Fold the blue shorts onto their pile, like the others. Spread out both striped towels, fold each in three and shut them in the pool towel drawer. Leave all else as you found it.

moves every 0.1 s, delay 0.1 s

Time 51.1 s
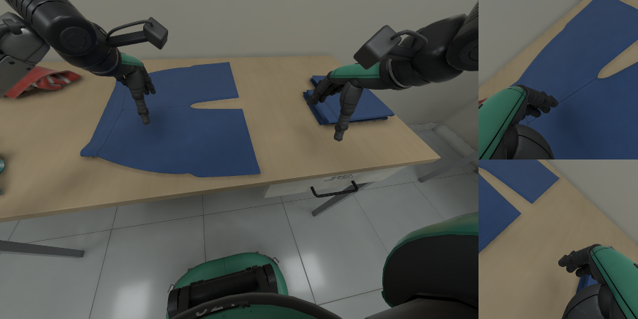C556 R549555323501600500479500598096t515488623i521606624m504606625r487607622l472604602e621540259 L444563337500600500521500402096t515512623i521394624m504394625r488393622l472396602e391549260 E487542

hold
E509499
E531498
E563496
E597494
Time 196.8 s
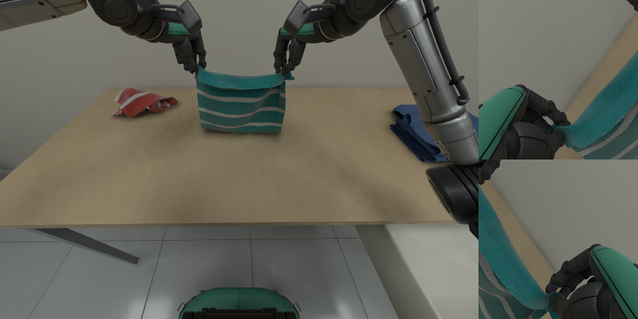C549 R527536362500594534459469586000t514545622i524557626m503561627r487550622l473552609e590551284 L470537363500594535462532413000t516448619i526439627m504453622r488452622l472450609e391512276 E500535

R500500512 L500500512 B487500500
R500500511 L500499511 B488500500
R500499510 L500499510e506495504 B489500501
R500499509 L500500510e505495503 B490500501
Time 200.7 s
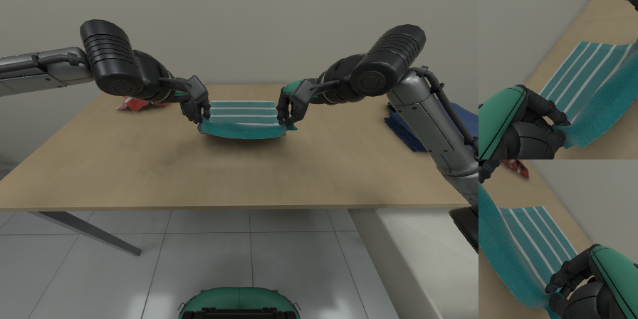C549 R529561336500599516459486590000t514545622i524557626m503560627r487550622l473552609e601561269 L472561337500599515462514409000t516448619i526439627m504453622r488452622l472450609e385518269 E500535

R501515481495500500500 L501515481495500500500
R501517481494500500500 L501517482495500500500
R501516483494500500500 L501517483495500500500
R501516484495500500500 L501517484495501500500
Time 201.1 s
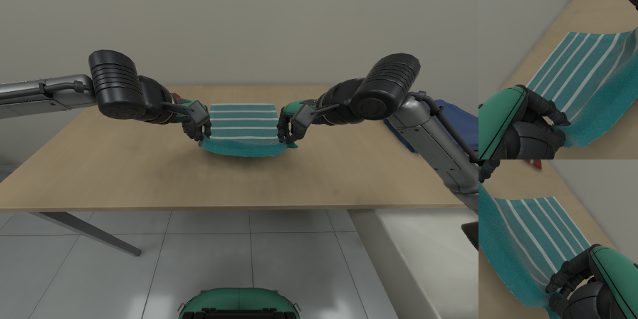C549 R529567329500600509459492591000t514545622i524557626m503560627r487550622l473552609e603563265 L472568330500600509462509408000t516448619i526439627m504453622r488452622l472450609e384520269 E500535

R501516485495500500500 L501516484495501500500
R500516486495500500500 L501516486495500500500
R501516488494500500500 L500516488494500500500e500501500
R501517489493500500500 L500516489493500500500
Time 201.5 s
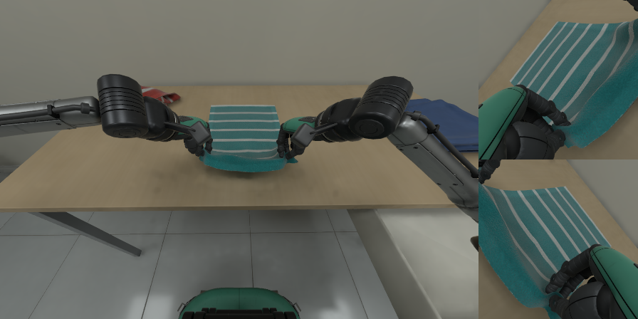C549 R530575322500600501459499591000t514545622i524557626m503560627r487550622l473552609e606565260 L473576323500600501461501408000t516448619i526439627m504453622r488452622l472450609e383522268 E500535

R501516490493500500500 L501516490493500500500
R500515492494500500500 L501515492494500501500
R500514494495500500500 L500515495495500501500
R500514497 L500514497
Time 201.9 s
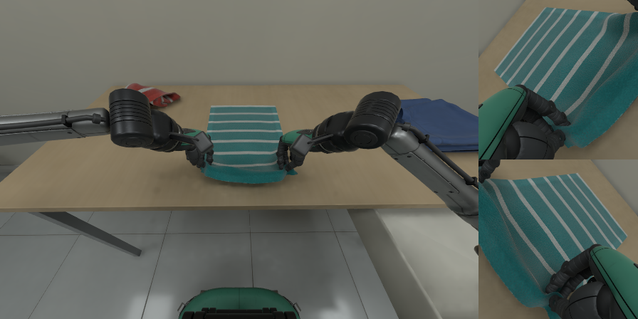C549 R530581319500600493459506591000t514545622i524557626m503560626r487550622l473552609e606566258 L473582319500600493462493408000t516448619i526439627m504453622r488452622l472450609e384523269 E500535

R500512500 L500512499
R500511501 L501510501
R500509502 L500509502
R501507502 L500508502
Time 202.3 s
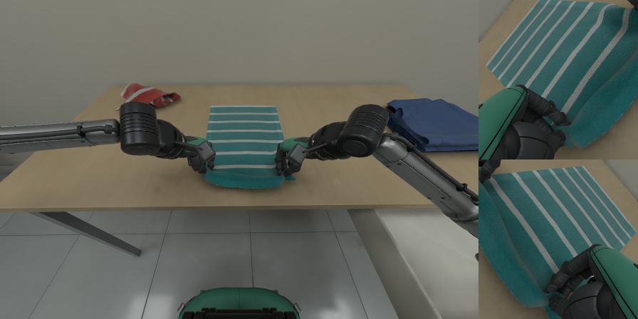C549 R530587318500600492459508591000t514545622i524557626m503560626r487550622l473552609e606567256 L473587319499600491462492408000t516448619i526439627m504453622r488452622l472450609e384525270 E500535

R500505502 L500506502
R500503501
hold
hold
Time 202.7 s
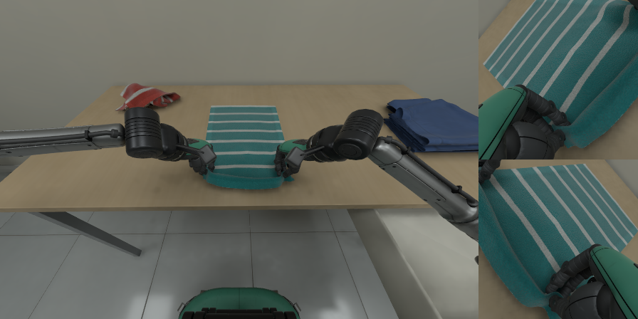C549 R530589319500600492459508591000t514545622i524557626m503560626r487550622l473552609e606568256 L473589320499600491462492408000t516448619i526439627m504453622r488452622l472450609e384527270 E500535

hold
hold
hold
R500500499
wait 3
Rt505526486i496481492m502486494r500501500l499501500 Lt503482490i494524490m500501499r500499500l500499500
Rt503513494i497489495m501491496r500504500l499504500 Lt501495497i495517494m500496501r500496500l500496500
Rt501498501i497497499m501496498r500507500l500505500 Lt500510503i495508497m500491503r500492500l500494500
Rt501492502i498500499m500497498r500507500l500506500 Lt499516505i494504498m500490504r500492500l500493500
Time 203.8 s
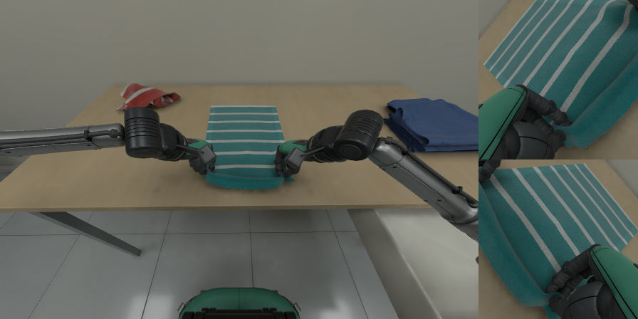C549 R530589319500600492459508591000t514544622i523557626m503560627r487552622l472554609e606568256 L473589320499600491462492408000t515448619i526439627m504452622r488449622l472447609e384526270 E500535

Rt501491502l500505500 Lt500518506l500494500
Rt502494501m501496498 Lt500520506i496506497
Rt501493501i499503500m501501500r500503500l500504500 Lt500522504i496505497m500488503r500496500l500495500
Ri500503500 Lt502514501m500488502
